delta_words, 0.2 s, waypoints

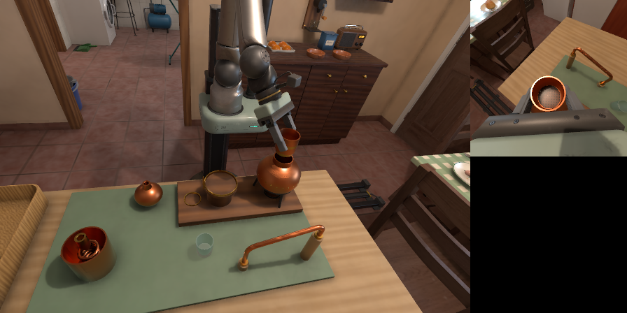R 185 374 500, 51 76 -41, -62 0 -79, 57. Camera 1429, 7 66 75, 99 -11 0

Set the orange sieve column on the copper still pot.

R right 5 down 11 away 4 tipaway 0 close 11
